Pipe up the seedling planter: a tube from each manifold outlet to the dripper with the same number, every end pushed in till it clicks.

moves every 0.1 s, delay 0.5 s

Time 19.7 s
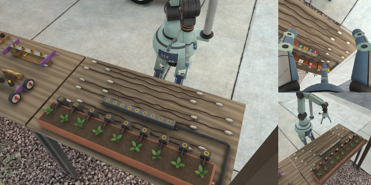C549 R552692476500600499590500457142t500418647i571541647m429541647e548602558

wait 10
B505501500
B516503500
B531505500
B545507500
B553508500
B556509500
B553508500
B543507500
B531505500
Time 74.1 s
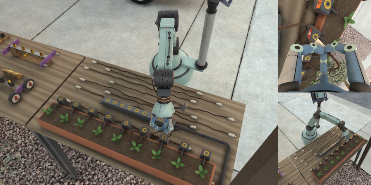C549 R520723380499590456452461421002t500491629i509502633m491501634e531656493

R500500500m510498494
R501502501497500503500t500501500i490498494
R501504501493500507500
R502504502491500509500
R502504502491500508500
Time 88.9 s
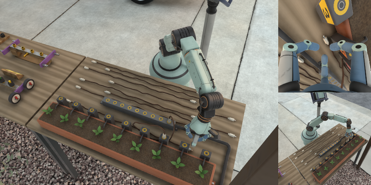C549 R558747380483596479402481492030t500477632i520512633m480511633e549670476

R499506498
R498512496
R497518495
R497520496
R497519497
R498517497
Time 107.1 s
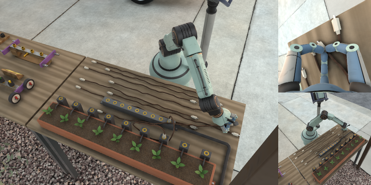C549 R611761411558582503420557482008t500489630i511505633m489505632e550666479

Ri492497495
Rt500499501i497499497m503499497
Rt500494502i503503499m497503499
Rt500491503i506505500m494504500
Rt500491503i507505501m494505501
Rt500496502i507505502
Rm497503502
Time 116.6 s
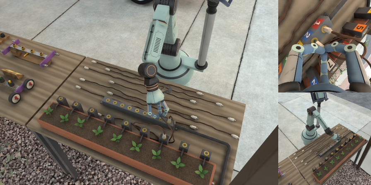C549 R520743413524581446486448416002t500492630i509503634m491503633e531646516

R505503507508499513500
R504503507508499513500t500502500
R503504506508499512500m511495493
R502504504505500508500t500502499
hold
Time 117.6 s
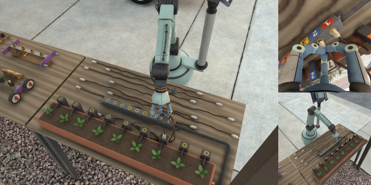C549 R521744416501592461500461408002t500494630i510504634m490504633e533646515

R501510504i482491486m518491486
R500511503t500506496
R500512503i482490486
R500513502
R500514501
R500513500
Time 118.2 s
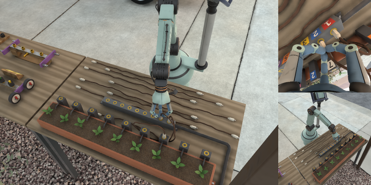C549 R521745416500592461501461408002t500494629i510505633m490504633e533645516

R500514501
R500516501
hold
hold
hold
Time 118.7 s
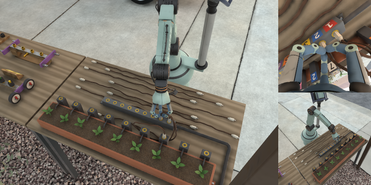C549 R521746417500592461501461408002t500494629i510505633m490504633e533646515

R499507500i482490487
R499499500t500501500i487493491m513493491
R499496500t500493502i498499496m502500496
R499495500t500488504i506504499m495505499
R500494502t500488503i507506499m493507499
R500494503i507507500m492507501
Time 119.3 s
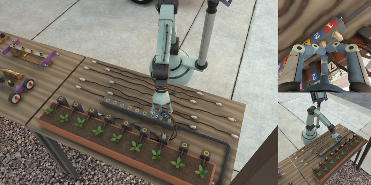C549 R521747417500592460501460408003t500495628i510505633m490505633e533645515

R500496505i504503501m496503501
R499497505i501501500m499500500
R500498504
hold
hold
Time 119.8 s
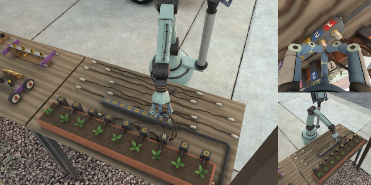C549 R521745417500592462501462408014t500484632i513507632m487507632e533645516

hold
R499494506500499500500t500494500i505503500m495503500
R497487512500497500500
R487483514501494500500
R474483511501491501500i502501500
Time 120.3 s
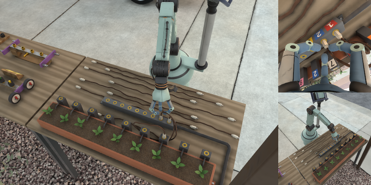C549 R521743419500592462501462408023t500481632i517510632m483510632e533644519

R460484508502487501500
R450486506503483501500
R443487503503481502500
R441489502504481504500
R440493502505481505500
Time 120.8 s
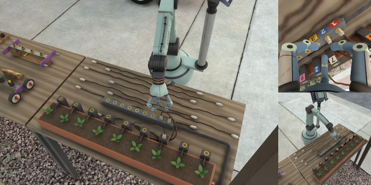C549 R517737424503593463507462408033t500475632i521513632m479512632e534643524

R439497502506480505500
R440502503506481506500
R440506503506482507500
R441510502507487508500
R446514501507494509500
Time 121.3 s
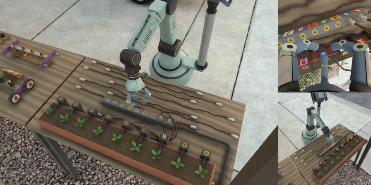C549 R488730428510595470539469413034t500475632i522513632m478512632e529645517

R455519502506498509500
R465525502505500508500
R481528500504501507500
R494527499503500506500
R500522499502500504500
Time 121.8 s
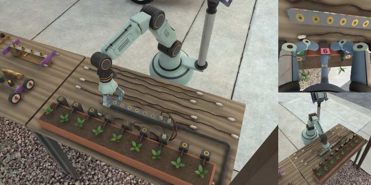C549 R455733431507599486566485426034t500475632i522513632m478512632e512656503

R501516500501500502500
R501508500501500501500
hold
hold
hold
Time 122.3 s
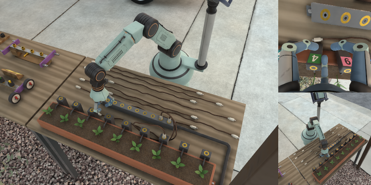C549 R442746433495600494567499426034t500475632i522513632m478512632e504663497

R500506501
R500513501
R500518501499500500500
R500521501
R500520501
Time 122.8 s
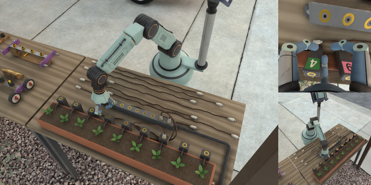C549 R442749433494600496567501426034t500475632i522513632m478512632e504664496

R500517500
R500512500
R500508500500501500500
R502506502501501498500
R503504503503501497500
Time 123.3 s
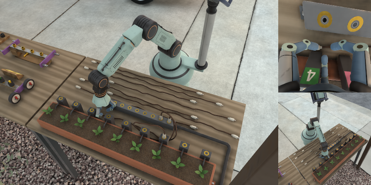C549 R442758433494600495567500426034t500475632i522513632m478512632e503665495

R501502502
hold
hold
hold
R500502500t500506500i496497500m504498500
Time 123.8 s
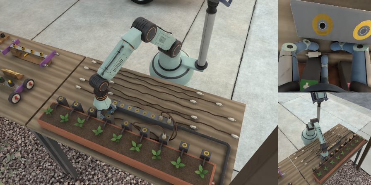C549 R443763434496600496567500425034t500475632i522513632m478512632e502667493

R500503500
Rm504498500
R500501500t500503500i497498501m504498500
R500496500t500502500i497498501m504498500
R500489501t500503500i497498501m504497500
R502481506t500503500i496498500m504497500
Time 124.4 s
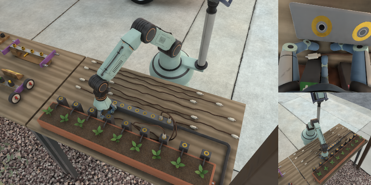C549 R443764434497600497566500425030t500478632i520512632m480512632e501668493

R504475511t500504500i496498500m504497500
R503474516t500504500i496498500m504498500
R499475519t500504500i496498500m504498500
R487482521t500504500i496497500m504498500
R477490521t500504500i496497500m504498500
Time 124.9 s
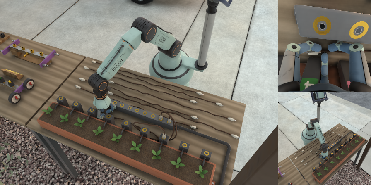C549 R443761435497600498566500425018t500483632i515509633m485508632e502667493

R471497519t500504500i496497500m504498500
R469501517t500504500i495498500m504497500
R469504515t500505500i495498500m504498500
R469507514t500501500i498499499m502499499
R475514511t500503498i495498496m505497496
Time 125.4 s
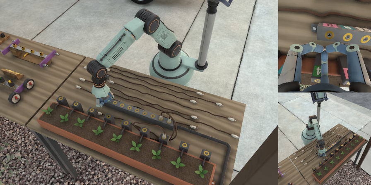C549 R441749444497600497566500425006t500489632i510505633m491505633e506660500

R482521508i495497496m505497496
R490524505
R497523502t500503498
R501518500
R501512499
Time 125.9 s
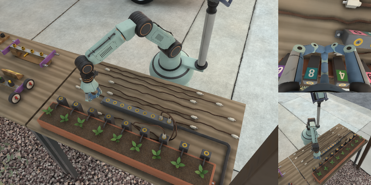C549 R425751454497600497566500425000t500492634i507504634m493504634e497664502

hold
R500502500
hold
R500500500
R500498500
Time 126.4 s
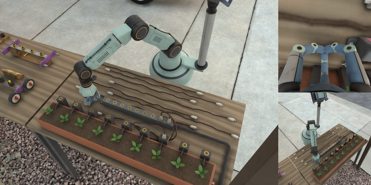C549 R421762455497600498566500425000t500492633i507503634m494504634e492669501

R500491500t500499499i499500498m500500498
R500483500t500491500i507505499m493504499
R500474500t500485501i512508499m487507499
R501467498t500487500i512507500m488507500
R507460491
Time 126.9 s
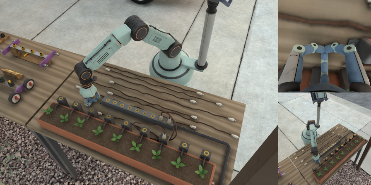C549 R421763455497600498566500425000t500492633i507503634m494504634e492669500

R515458483500501499500i504502500
R523461474
R529467467
R533478462501501499500
R533491463
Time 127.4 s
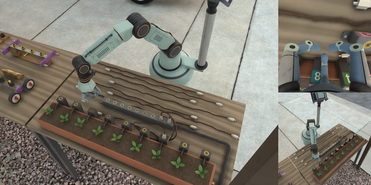C549 R422750455497600497566500425025t500478633i517510632m483510632e494666502

R523512473500501499500
R512529487
R504534495500501500500
R501529499500501500500
R500527501m495500503
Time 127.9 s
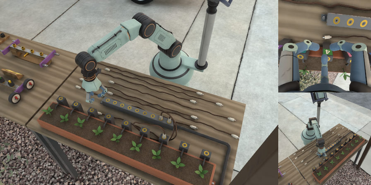C549 R436732437498600498565500424030t500477632i520511632m480511633e501664498

R498518501m496499502
R499508501m496498501
R499503501
Rm497496501
hold
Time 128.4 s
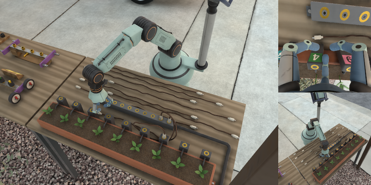C549 R441746432498600498564500423029t500477632i520511632m482513632e502666494

R499501501
R501505504m498496500
R504511506m498496500
R505518507m499495500
R503523505
R501523502
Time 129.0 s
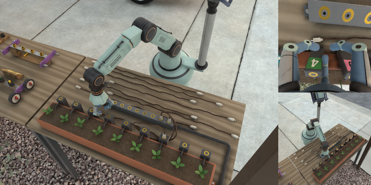C549 R441749432498600498564500423030t500477632i520511632m480513633e501667493

R500521501
R500516501m500499499
R500510500m501500499
R500505500
Rm501501500
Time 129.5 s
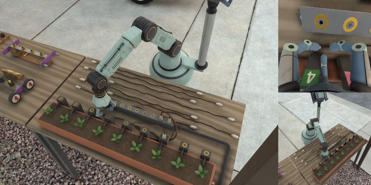C549 R443758434498600498564500423030t500477632i520511632m479510633e502666494

hold
hold
Rt500505500i496498500m505499500
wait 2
Rt500503500i496498500m504498500
Rt500503501i497498501m504498501
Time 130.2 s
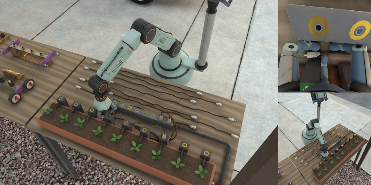C549 R444764434498600498564500423029t500477632i520511632m480510632e501668492

Ri497498501
Rt500504500i496498500m504497500
R500502500t500504500i496498500m504497500
Rt500504500i496498500m505497500
Rt500504500i496498500
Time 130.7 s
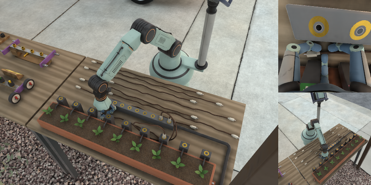C549 R443764434498600498564500423019t500483632i515509632m485509632e501668492

R500502500501500499500t500505500i496497500m505497500
Rt500505499i495497499m501500499
Rt500501499i498499499m502499499
Rt500503497i495498496m506497496
Rt500505496i493496495m509495495
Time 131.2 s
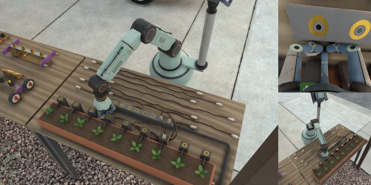C549 R443764434498600498564500423010t500487633i511507633m489506633e501668492

Rt500506496i492496494m510495494
Ri492496495
Rm509495495
R502502500500501500500
R507502498500504499500
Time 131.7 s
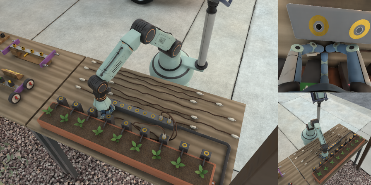C549 R444764434499600499564500423007t500489633i510506633m489506633e500669492

R512502496499506499500
R514502495499508499500
R514502495499509499500
R514502494499508498500
R514502494499507498500
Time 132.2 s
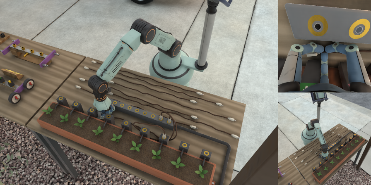C549 R444764434499600499563500422006t500489633i509505632m490506633e501668492

R512502495499507499500
R509502497500505499500
hold
hold
hold
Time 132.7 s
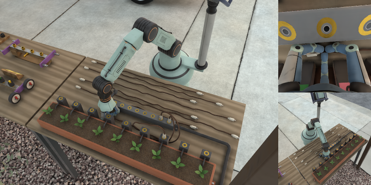C549 R451764431501600496551497414006t500489633i509505632m490506633e503667492

R501501499t500504497i495497496m507496495
R501500499t500497499i501501498m501500498
R501499499t500490501i508505500m493504499
R500497500t500488502i510507501m491506500
R498493501500497500500t500489500i511508501m491506500
R495489502501495500500t500495500i506504501m495503501
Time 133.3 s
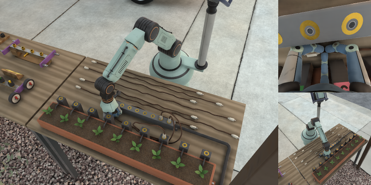C549 R454764430501600496546496411006t500489633i509505632m490506633e505666492

R491489504502493501500t500498499i502501500
R488492506502492501500
R487495506501492501500t500501500
R488496505501494500500
R493498503501497500500
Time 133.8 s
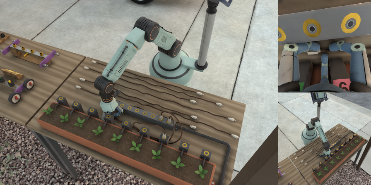C549 R453762430502600497548496412029t500477633i519511632m481511632e505666492

hold
hold
hold
R500503501500502501500
R500507501500504501500
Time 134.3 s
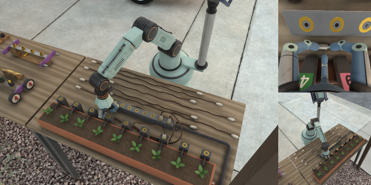C549 R447758433501600499559499419030t500477633i520511633m480512633e503666493

R500510501
R500511500500502500500
R500510500
R500508500
R500505500
hold
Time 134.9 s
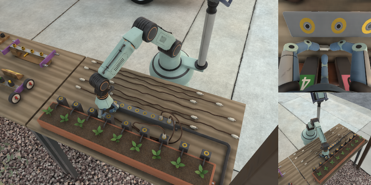C549 R447759433500600500557500418030t500477633i520511633m480512633e503667493

hold
R500502500t500505500i496498500m504497500
hold
R500503500i496498500m504498500
R500501500t500503500i496498500m504498500
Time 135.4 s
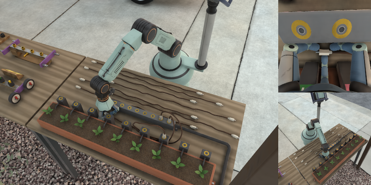C549 R447764433500600500555500417030t500477633i520511632m480512633e502668492

R500496500t500498500i496498500m500500501
R500488501t500499500i500500501
R502478505t500501498i498499498m503498497
R502473511t500504498i495497496m506497496
R497473517501499500500t500505498i494496496m507496496
R489474522i495497497
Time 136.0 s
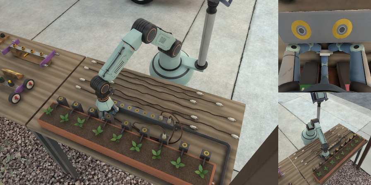C549 R447764433500600500555500417021t500482633i516509632m484510632e502668492

R485484519500498500500t500503502i498499503m502499503
Rt500502502m501500503
Rt500503502i499500503m501499503
Rt500504501i496498501m504498501
R500500500t500505500
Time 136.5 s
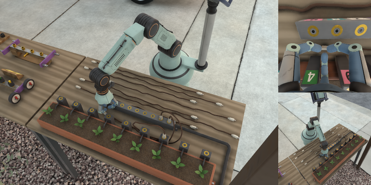C549 R447752438499600500556500417013t500484631i512507630m488507630e505663497

Rt500505500i496497500m505497500
R501500499t500492500i508505500m492505500
R504501495t500485500i514508499m486508499
R507502492
R509504489m492505500
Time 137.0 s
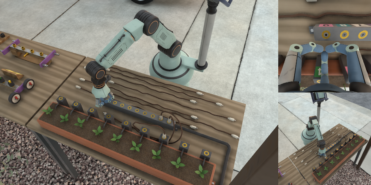C549 R444748443500600500557500418006t500488633i509505633m491505633e505661499

R510505486
R508505486
R506507488500499499500
R502508491
R499506494
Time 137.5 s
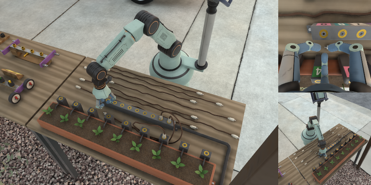C549 R445749441499600500557500418025t500479633i517510632m482510632e505661499

hold
hold
hold
R498508499500504500500t500501500i499499500m500499500
R496516498500507500500
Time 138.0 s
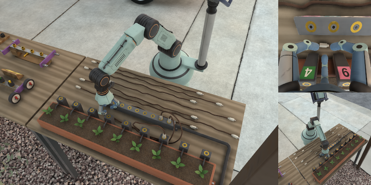C549 R448752434500600500558500419032t500476633i521512632m480512633e505664495

R497520499
R499520500
R500517500
R500512500
R501507500
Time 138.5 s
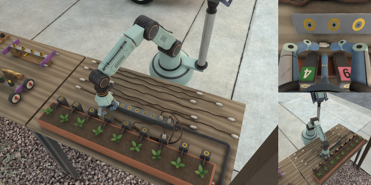C549 R448754433500600500556500417032t500476633i521512632m480512633e504665494

hold
hold
Rt500504500i496498500m504498500
hold
Rt500504500
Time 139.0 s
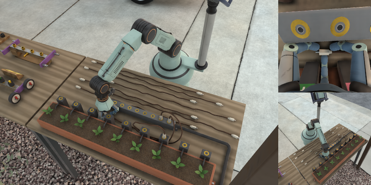C549 R447764433500600500553500415030t500477633i520511632m480511632e502668492

Rt500503501i496498501m504498501
Rt500498501i496498501m499501501
hold
Rt500501499i499499499m502499499
Rt500504498i496498497m506497497
Rt500505497i495497496m508496496
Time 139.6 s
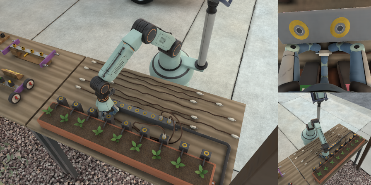C549 R447764433500600500553500415023t500481632i516509632m483510632e502668492

Rt500504498
R500501501m506497497
R500495501
R500487501i495500498
R501478505
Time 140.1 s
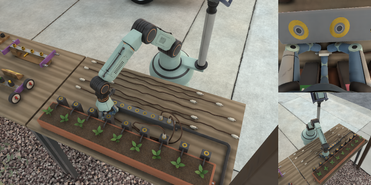C549 R447764433500600500553500415020t500482632i514508632m483509632e502668492

R502473511m506497497
R497472517
R490474522500499500500i494500498
R480483523500497500500
R470492523501495500500t500501500
